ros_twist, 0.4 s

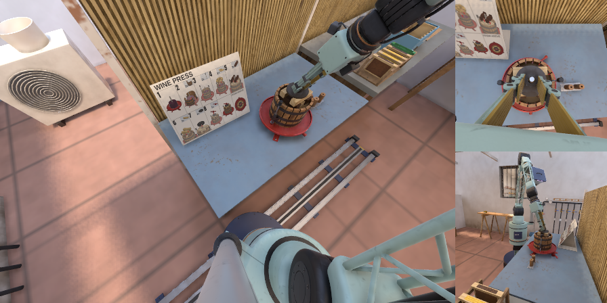R 650 247 996, 22 33 -92, 84 -55 0, 36. Base. Head 31 64. Camera 33 242 1445, 38 23 -90, 51 -86 0

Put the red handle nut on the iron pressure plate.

twist: {linear: {x: 0.000, y: 0.000, z: 0.000}, angular: {x: 0.00, y: 0.00, z: 0.00}}
gripper: {position: 0.052}
cmd_vel: {linear: {x: 0.000, y: 0.000}, angular: {z: 0.000}}
head: {pan: 0.00, tilt: 0.00}
